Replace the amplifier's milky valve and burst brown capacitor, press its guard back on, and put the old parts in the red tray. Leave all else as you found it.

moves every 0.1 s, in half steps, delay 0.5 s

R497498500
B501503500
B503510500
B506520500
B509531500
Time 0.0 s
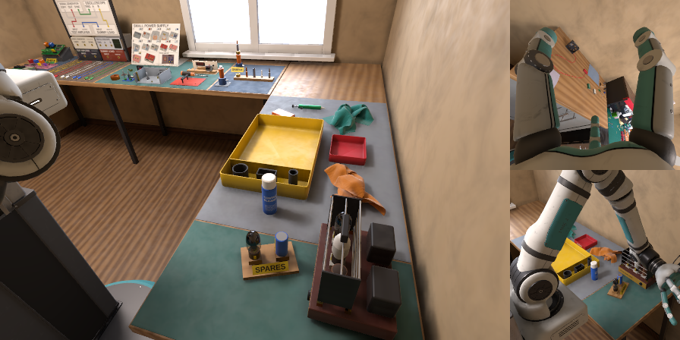C539 R415541247458516411409496542158t500410647i585472647m553573647r447573647l415472647e398442325

R502498507 B511540500
B514548500
B516554499
B517559499
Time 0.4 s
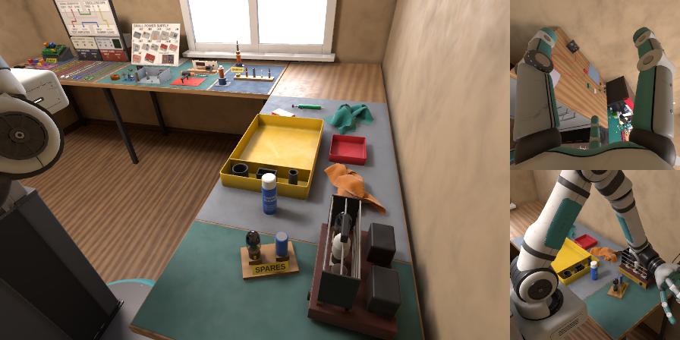C539 R417541249458516411409496542158t500410647i585472647m553573647r447573647l415472647e400442329

B518562500
B518563500
B518563500
B518562499
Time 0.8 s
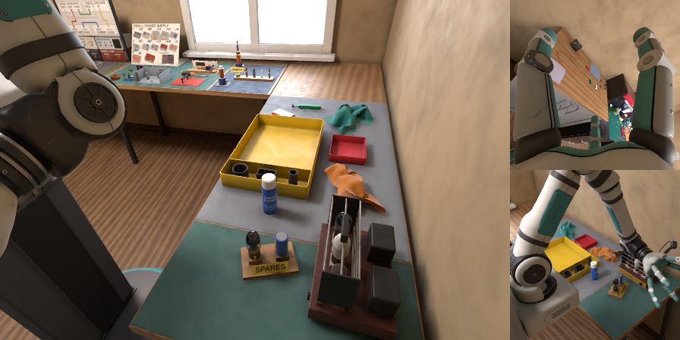C539 R429541268458516411409496542158t500410647i585472647m553573647r447573647l415472647e412442346

B517559499
B516554500
B514548500
B512540500
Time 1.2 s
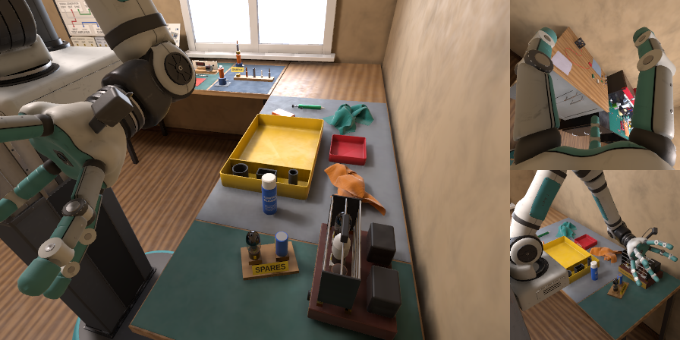C539 R442541289458516411409496542158t500410647i585472647m553573647r447573647l415472647e423442364

B509531500
B506521500
B503511500
hold
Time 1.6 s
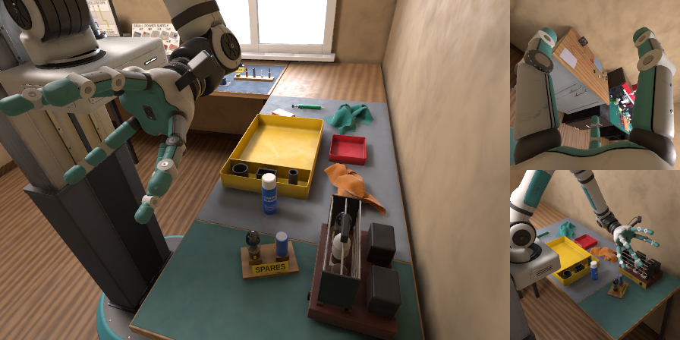C539 R457541311458516411409496542158t500410647i585472647m553573647r447573647l415472647e438442387

hold
hold
hold
hold
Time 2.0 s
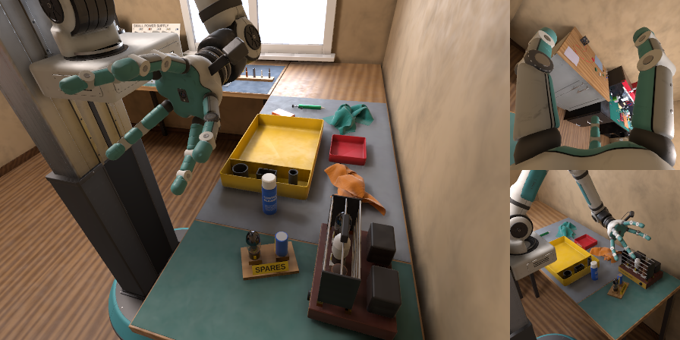C539 R463541322458516411410496542158t500410647i585472647m553573647r447573647l415472647e446442400

R497498500i502500499l498500499
Ri509497496l491497496
Ri513496493l487496493
Ri517494490l483494490
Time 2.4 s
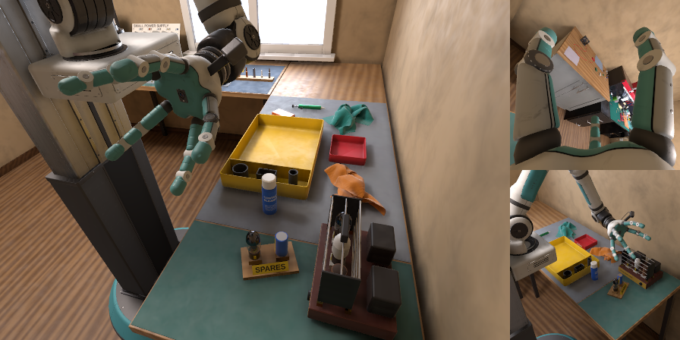C539 R463541321458516411409496542158t500410647i585472647m553573647r447573647l415472647e446442400

Ri513496492l487496492
Ri512496491l488496491
Ri510497492l490497492
Ri508497493l492497493
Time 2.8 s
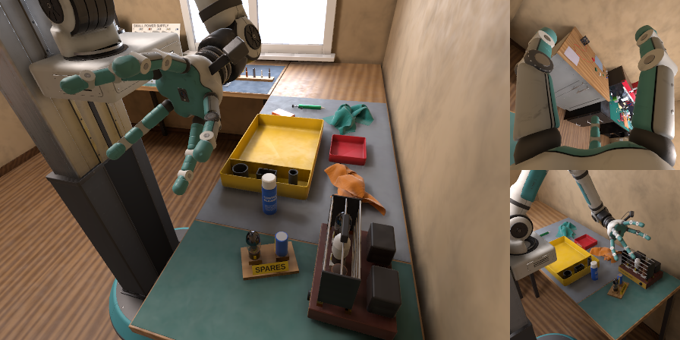C539 R463541322458516411409496542158t500410647i590471645m553573647r447573647l410471645e446442400

hold
R506504502509508489500t500503500m498497500r502497500
R522514505523522470500t500507500m496494500r504494500
R533518507533532455500t500510500m494492500r506492500
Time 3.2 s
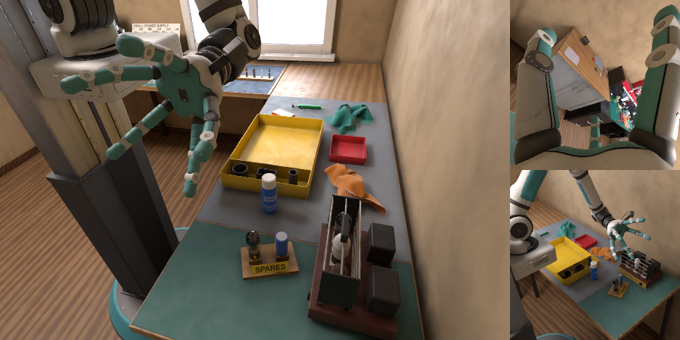C539 R463541322458516411409496542158t500410647i608465633m553573647r447573647l392465633e446442400

R535520509538534449500t500511500m494492500r506492500
R535520509540532444500t500509500m494492500r506492500
R535520509538532443500t500507500m494491500r506491500
R533522507538532443500t500505500m494491500r506491500
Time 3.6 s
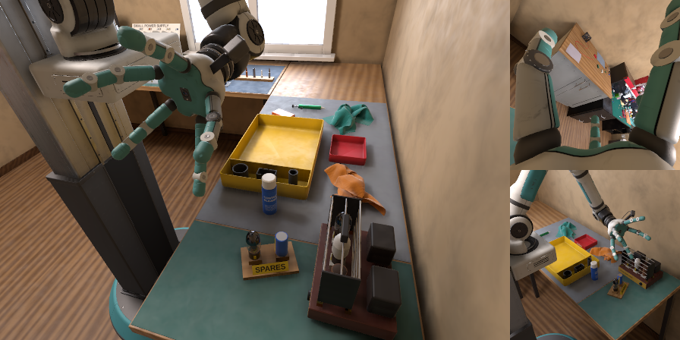C539 R465543323453527416413501549157t500413647i612463629m551570647r449570647l388463629e445441401

R532524509536530442500t500505500m494491500r506491500
R533524510535532440500t500506500m493491500r507491500
R535524511531534439500t500507500m493491500r507491500
R535528511528534440500t500508500m493491500r507491500
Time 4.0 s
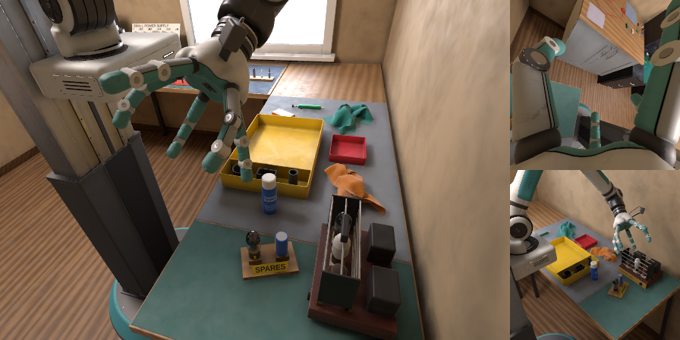C539 R474549325454567442432516572132t500426647i613463629m543560647r457560647l387463629e438438401

R535532514526536438500t500508500m493491500r507491500
R538532514524538441500t500508500m493491500r507491500
R538534514518540447500t500508500m493490500r507490500
R538536517513542454500t500508500m497495500r503495500
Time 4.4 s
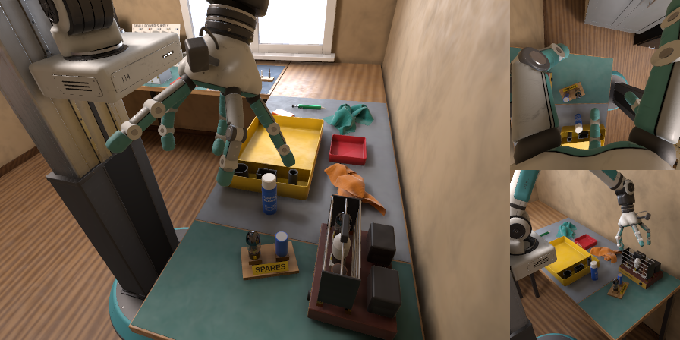C539 R483555328480594471460519590109t500433647i613463629m536549647r464549647l387463629e432436399

R537534518508542460500t500509500m497495500r503495500
R537534521506540465500t500510500
R543538524502544470500t500511500
R559550526495556475500t500508498i499501501m495493498r505493498l501501501
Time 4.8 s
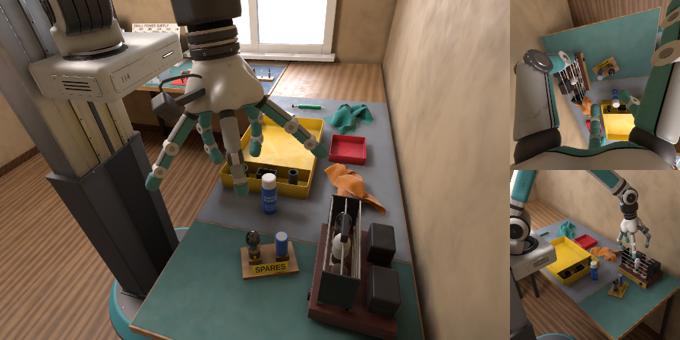C539 R492562331513598487490514598089t500441647i613463629m529540647r471540647l387463629e429435396

R566554530493560478500t500501500i501500500m499499500r501499500l499500500
R562546529493550478500t500502500
R553536524494542479500
R548532520494538479500
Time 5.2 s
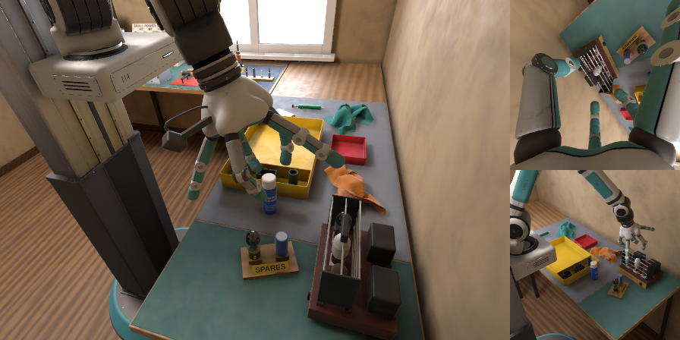C539 R502569334536592484525507597072t500452647i613463629m525534647r475534647l387463629e430436394

R546534520489536482500
R548534520486538488500
R551534520485540493500
R550536519483542496500
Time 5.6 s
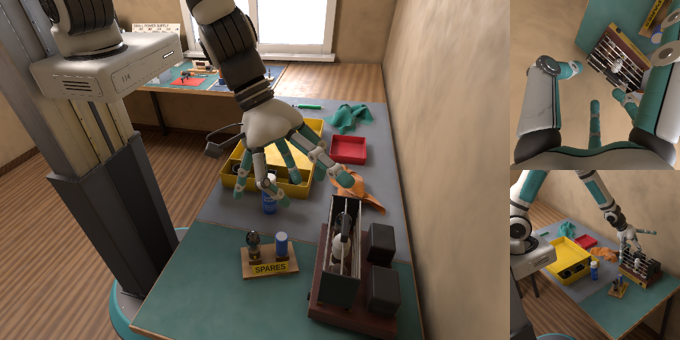C539 R515580339540584464562504578065t500458647i613463629m523532647r476532647l387463629e441442394

R547536519483544499500
R545534518487546500500
R544530516492548501500
R538528514496546499500
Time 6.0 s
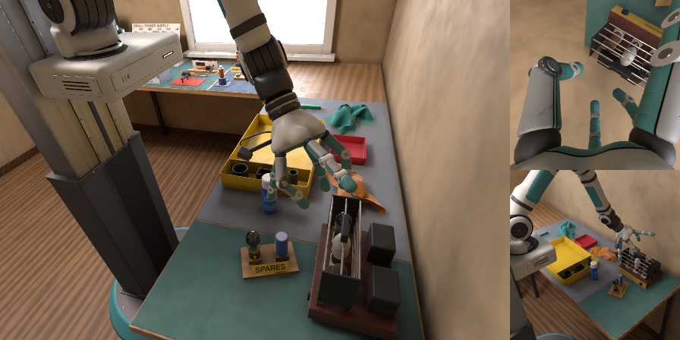C539 R527588343534575443584502554065t500459647i613463629m524533647r476533647l387463629e459453399

R532524512500542497500
R518514507501526498500
R504504501
hold
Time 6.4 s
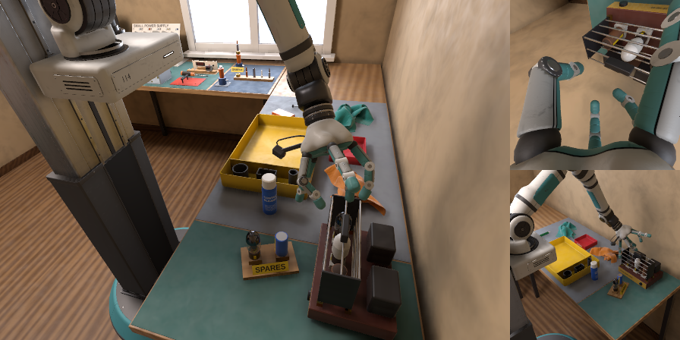C539 R538595346511568428598506521065t500459647i613463629m524533647r476533647l387463629e475468405

hold
R498498499
hold
hold
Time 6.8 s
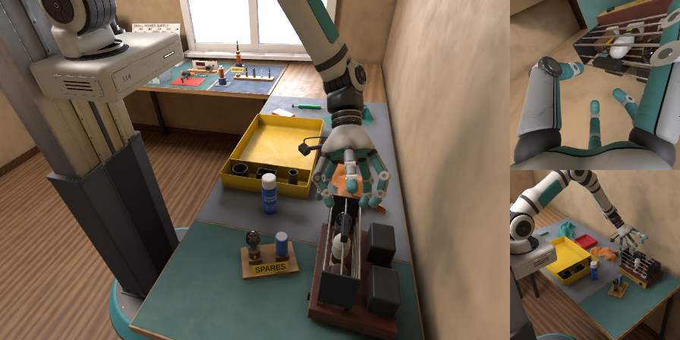C539 R542599348497568427600506501065t500459647i613463629m524533647r476533647l387463629e480477407

R495496496
hold
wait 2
R495516493t500503500m498497500r502497500
R493532489501502498500t500505500m497495500r504495500
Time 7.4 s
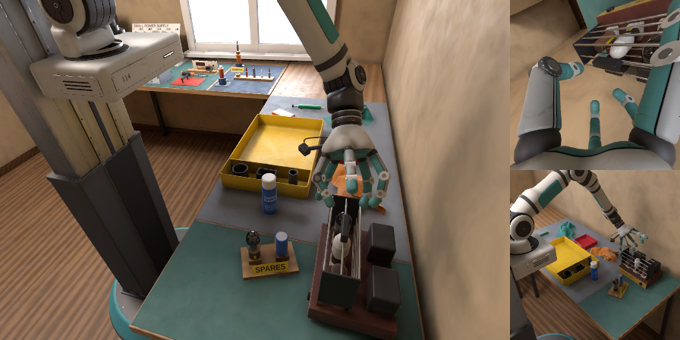C539 R542599348497568427600505501065t500459647i613463629m524533647r476533647l387463629e480477407

R493538486t500505500m497495500
R493534486t500505500m496495500r504495500
R493530489t500505500m496495500r504495500
R495524493t500505500m496495500r503495500
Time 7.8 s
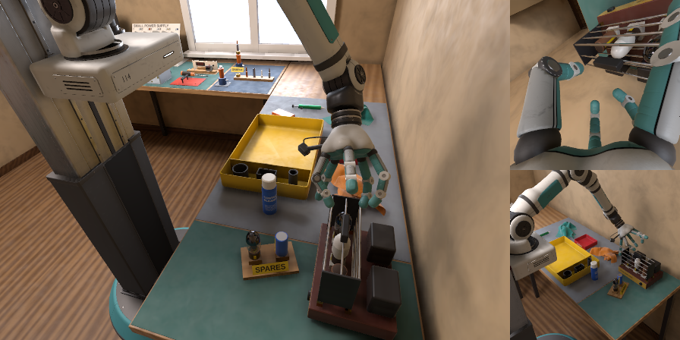C539 R542599348497568427600505501065t500459647i613463629m524533647r476533647l387463629e480477407

R497520495t500505500m496495500r504495500
R498516496t500505500m496495500r504495500
R498510496t500505500m496495500r504495500
R497506497t500505500m498496500r504495500
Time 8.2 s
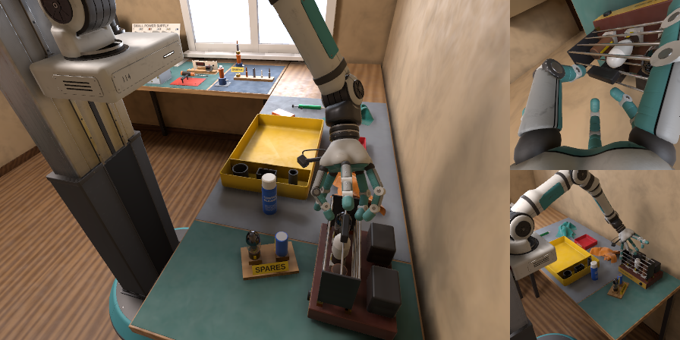C539 R541607345497568427600505500052t500465647i613463629m520527647r480527647l387463629e482484405

R495504496t500505500m498495500r504495499
Rt500505500m498496500r504495499
Rt500505500m498496500r503495499
R498498499t500505500m497496500r503496500
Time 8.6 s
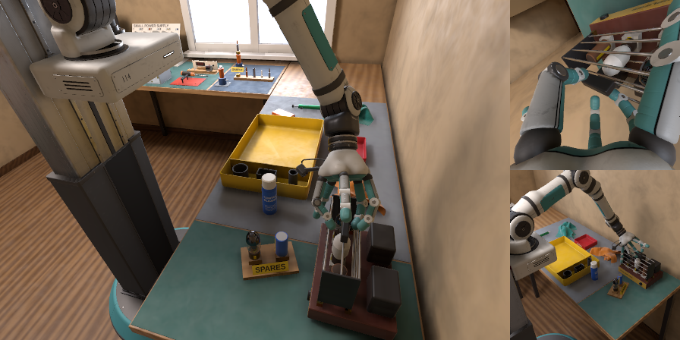C539 R541612344497568427600505500037t500472647i613463629m514521647r485522647l387463629e483487404

Rt500505500m497496500r502496500
Rt500505500m497495500r503496500
Rt500505500m500499500r503496500
Rt500500499r503496500
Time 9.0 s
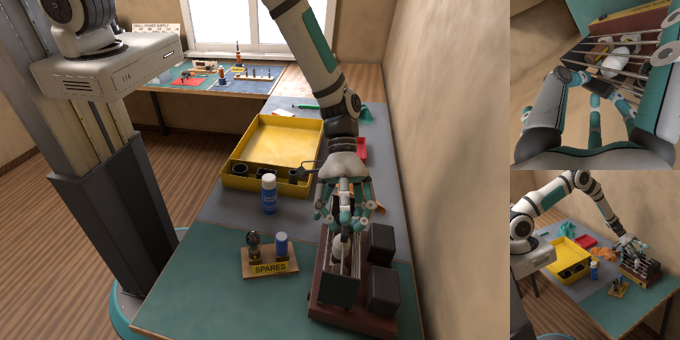C539 R541613344497568427600505500025t500478647i613463629m511516647r489516646l387463629e483487404

Rm501500499r503496500
Rt500509496i499500501m495492496r503495497l501500501
Rt500524487i495502505m488482488r510485488l505502505
Rt500535475i494502505m482474478r517477477l506502505
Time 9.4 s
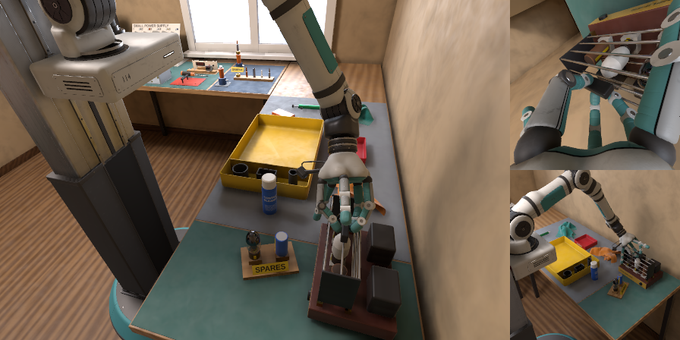C539 R541613344497568427600505500016t500482647i613463629m509513648r491512647l387463629e483487404

Rt500536470i494502505m481471474r519473473l506502505
Ri494502505l506502505
R500494500i494502505m483471475r518473473l506502505
R500484500i494502505l506502505
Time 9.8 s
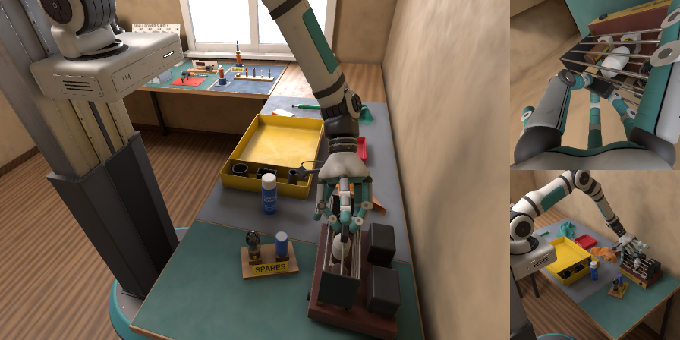C539 R541613344497568427600505500012t500483647i613463629m508513647r494509647l387463629e483488404

R500472500i494502504m484471475l506502504
R500458500500502497500i495502504r518472472l505502504
R497454500500504494500
R496434499500506494500t500533473i496502502l504501502
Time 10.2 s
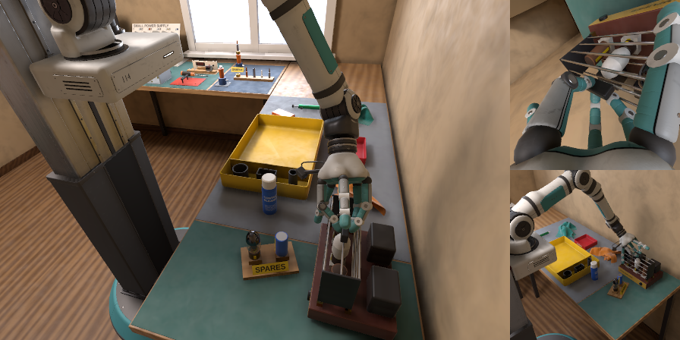C539 R540613344497568427600505500009t500486646i607465635m506512646r494509646l393465635e483488404

R494410500500506494500i500501500m486471475r518471471l500499500
R478398507
R458402519
R430430533500504500500
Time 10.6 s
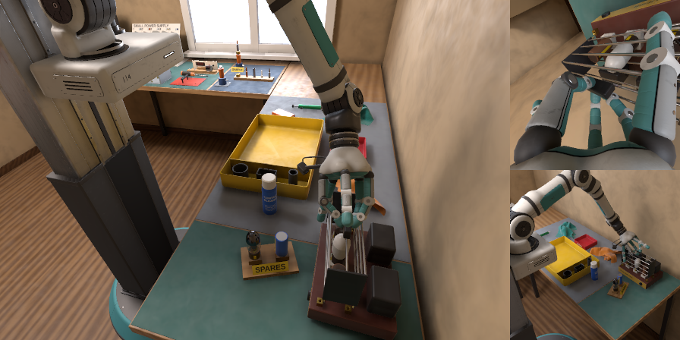C539 R541607344497569427600503499008t500487645i600467640m505512646r494510646l400468640e482482404

R404464545500508500500
R388484552499510502500
R385492555499514502500
R384496556502516501500t499532474i504499498m488471476r519470470
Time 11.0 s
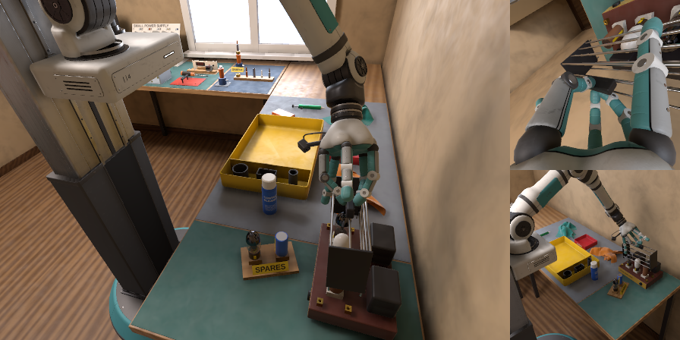C539 R538588345497569427600500496008t500487645i596469643m504512646r494509646l402468641e473465407

R383496558502518501500
R383496558500518500500
R384500559499518502500
R386508560499516502500t499532474i499501500m488471476r518470469
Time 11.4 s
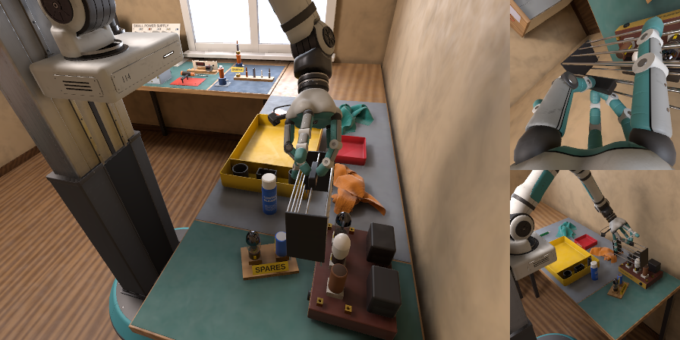C539 R520581354494568427600500492008t500487645i596469643m504512646r494509646l401467640e466455411

R393522558502514501500
R416560544t499532474i497501502
R443596530500504500500t499532474i495502503
R467614517
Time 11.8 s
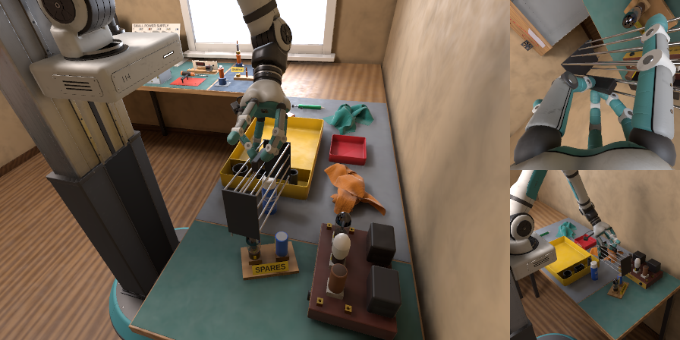C539 R492580368485569429598500479008t500487645i599468641m505512646r494509646l401467640e456445418

R485612508502502501500t499532474i497501501m488470476r518469469
R492594503t499532475i498501501
R494570500t499532475i497501501
R496534499t499532474i496502502
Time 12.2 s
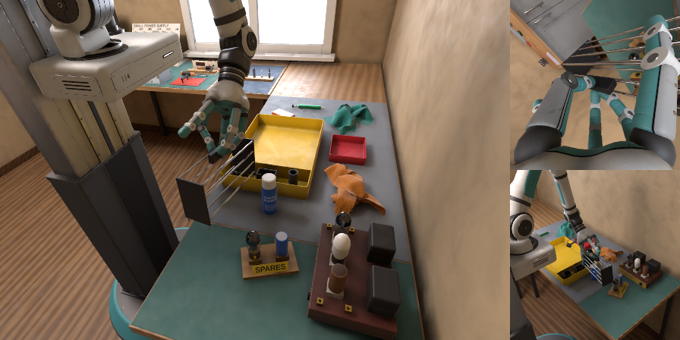C539 R471590379479568430596500471008t500487645i597468641m505511646r494509646l401467640e463451423

R497508500t499532474
Rt499532474m489471477
Rt498532474i498502501
R497500497t498532474r518469468
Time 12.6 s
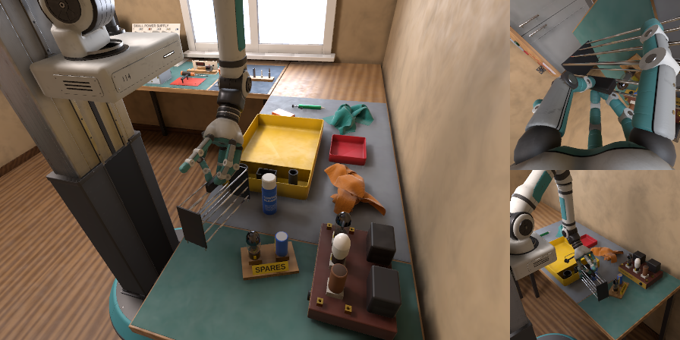C539 R469613381478568430595501470008t500487645i593469643m505511646r494509646l401467640e478470424

R498512493511508499500t498532474
R498524490521514500500t498532474m490471477
R497526492t498532474
R497524497t498532474
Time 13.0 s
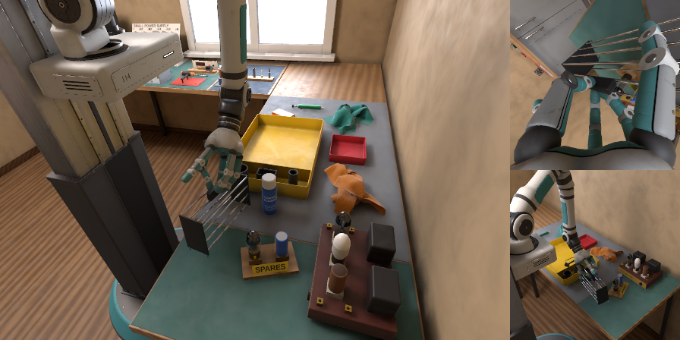C539 R468616381478568431595501470008t500487645i591469644m505511646r494509646l401467640e479471424

R499518502500500500500t498532474
R499512502t498532475
Rt498532475
Rt498532475m491471478
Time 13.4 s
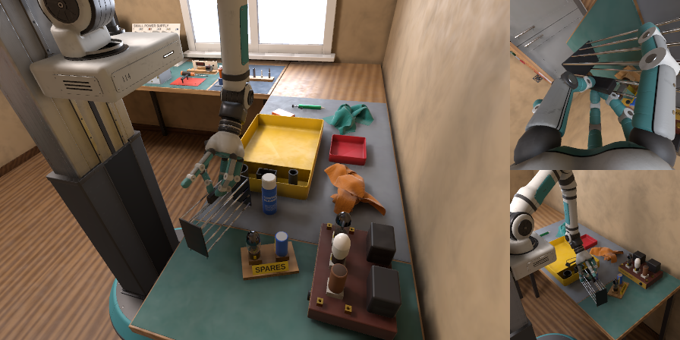C539 R468620380474574439593504465008t500487645i590470644m505511646r494509646l401467640e479472418

R497498497t498532475
Rt498532475
Rt498525482m490478484r515475477
R498500499t500509495i499500500m498491496r505490494
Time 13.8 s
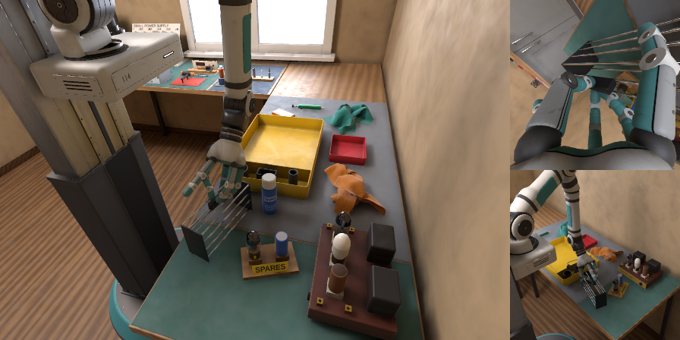C539 R468624380474575439593504464008t500487645i590470644m505511646r494509646l401467640e481475418

Rt500499500i500499500m501500500r500501500
Ri501500500m501500500
Ri501500500m501500499r500500499
Rt500500499i500501500m500500499r500500499
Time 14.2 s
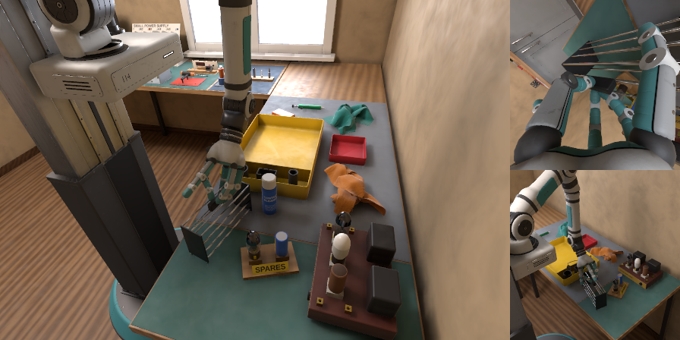C539 R468624380474575439593504464008t500487645i590470644m505511646r494509646l401467640e481476418

R497496500t500497500m501501499r499501499
R497474500t500492500i507498496m505505499r495506499l496499497
R500448497t500488500i513496492m508506500r492511499l494499496
R515426489501502498500t500488501i513496492m511509500r491512500l489497491
R535420477501502496500t500488501i512497492m510510501r492511501l491497492
R566444459498498490500t500489501i509498494m508510501r493510501l494498495
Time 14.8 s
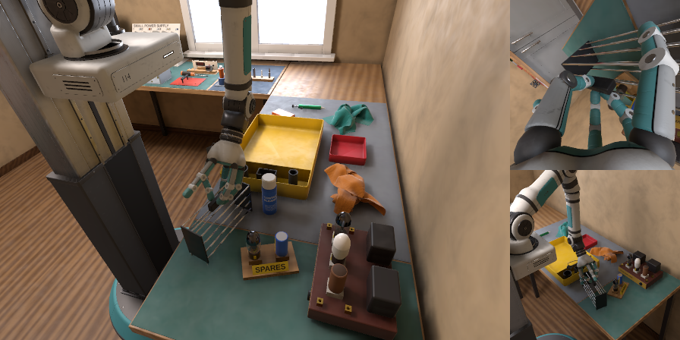C539 R468624380474575439593504464014t500485646i590470644m506514647r492511647l401467640e481476418

R589474445495492485500t500489500i507498494m507509500r493509500l496499496
R602492439493476486500t500489500i506498495m507509500r493509500
R603498441491460489500t500488500m507509500r493510500l496499497
R599500442488446495500t500491500m506508500r494508500l497499497
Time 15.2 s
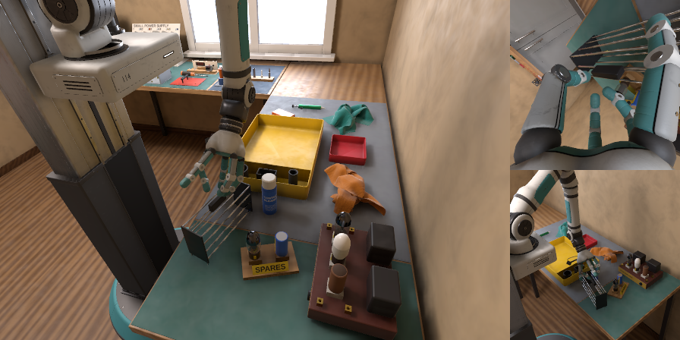C539 R470614379474575439593504464033t500473646i600467639m513520646r486520646l397466638e475466418

R596498445486436498500t500495500i501499499l496499497
R588500449486432498500t500499500l496499497
R581500454487432500500l497499497
R572502459490432499500l496499496
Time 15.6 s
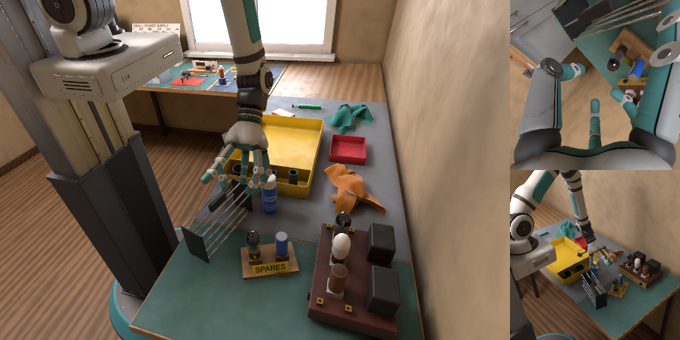C539 R491607367489575435597494476065t500458647i611464631m523532647r477532646l394466635e472462412

R566504462490434499500l496499496
R560510467492436501500
R553520472493436499500l498499498
R537532481494438500500
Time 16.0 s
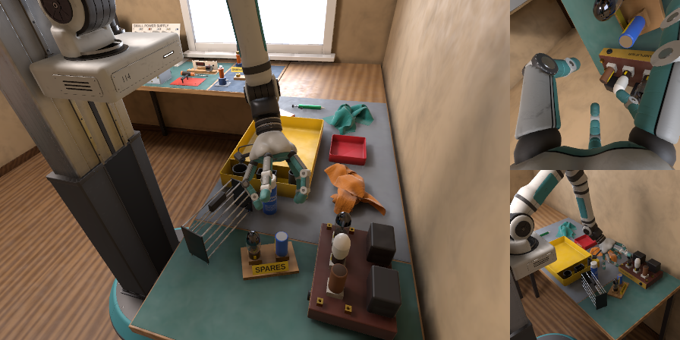C539 R513606355521568430597493522080t500452647i612463629m528538647r472538646l391465633e473466404

R519544493496442505500
R506536500499458504500
hold
R496504505
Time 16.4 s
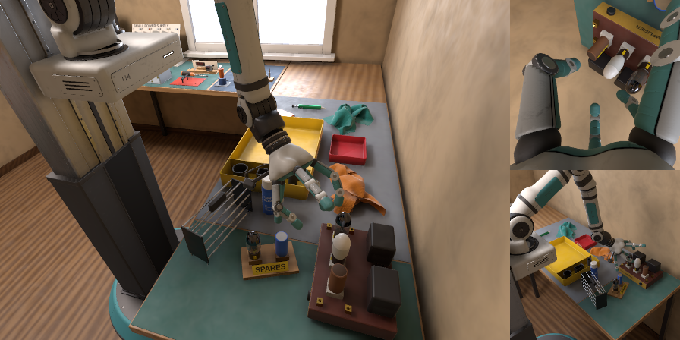C539 R529608347552564443576497565080t500452647i612463629m528539647r472539646l388464629e471470392

hold
hold
hold
R505516497t500503500m499498500r501498500
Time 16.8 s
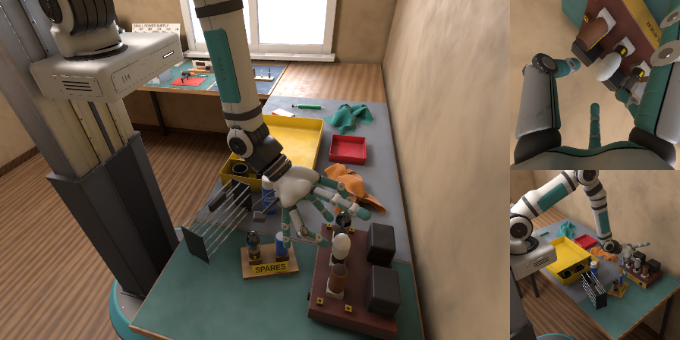C539 R533615346567564462549501587080t500452647i612463629m528539647r472539646l387464629e470476382

R514532493t500505500m497496500r503496500
R516536493t500505500
R514532493t500506500m497496500r503496500
R511530493t500506500m497496500r503497500
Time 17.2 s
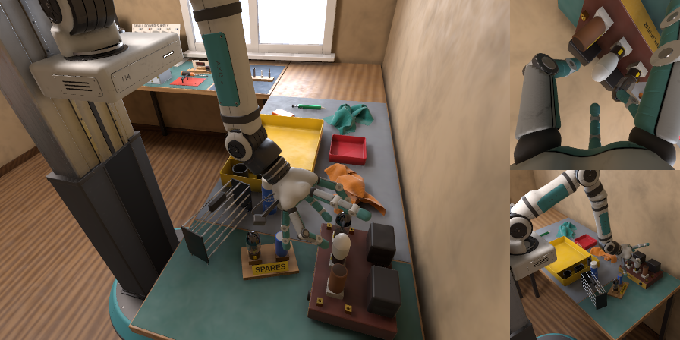C539 R533615346567564463548500587080t500452647i612463629m528539647r472539646l387464629e470476382

R510526495t500506500m497496500r503497500
R508520497t500506500m497496500r503497500
R505514497t500506500m497496500r502496500
R503510497t500505500m497496500r502496500
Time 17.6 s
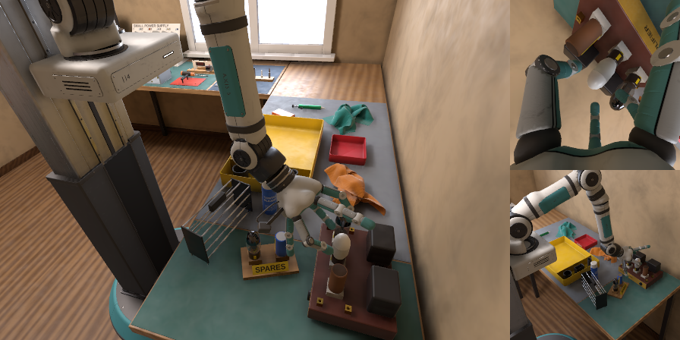C539 R536622345567564463548500588071t500457647i612463629m526535647r474535646l387464629e473484381

R503504497t500505500m497496500r502496500
Rt500505500m497496500r502497500
Rt500505500m497496500r503497500
Rt500505500m497496500r503497500
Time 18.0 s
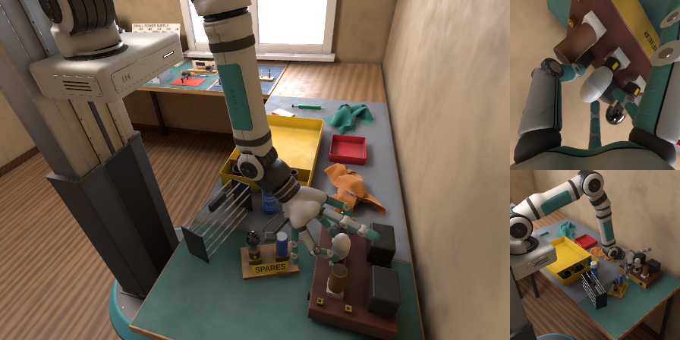C539 R539628344567564463548500588059t500464647i612463629m523531647r477532646l387464629e474489380

Rt500505500m497496500r503497500
Rt500505500m497496500r502496500
Rt500506500m497496500r502496500
Rt500500499m500499500
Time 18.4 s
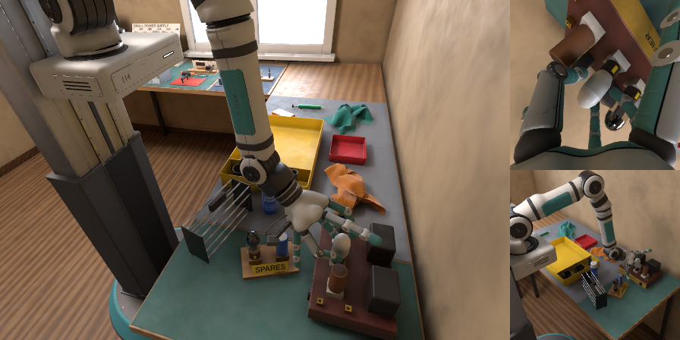C539 R540629343567564463548500588050t500470647i612463629m520527647r479528646l387464629e475490380

Rr503497500
Rt500499499r503497500
R497500500r503496500
Rt500501500m498498499r500499500
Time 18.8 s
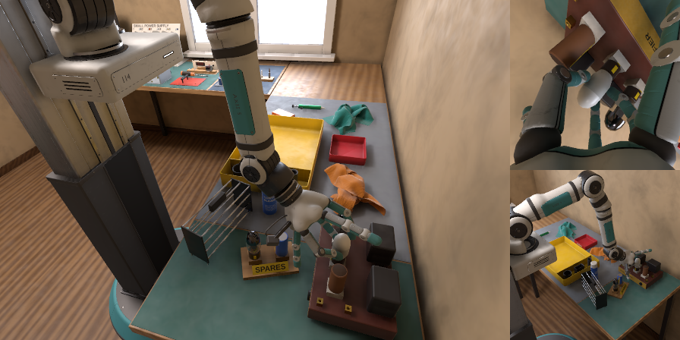C539 R540629343567564463548500588039t500475647i612463629m516523647r483524646l387464629e475490380

Rt500515493i498501502m491488494r507490494l503501503
Rt500529482i494502505m484478485r515480485l505502505
Rt500536473m480472478r520473478l506502505
R498490499t500534474i494502505r519474479l506502505
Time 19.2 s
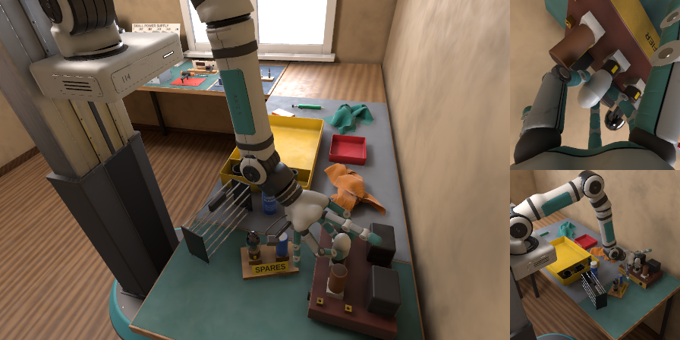C539 R540629344567564463548500588037t500475647i612463629m517523647r485521647l387464629e475490380

R498478499501500498500i494502505m482472479l506502505
R500466500i494502505l506502505
R500458500i494502504r517473479l506502504
R497454503i494502504l506502504
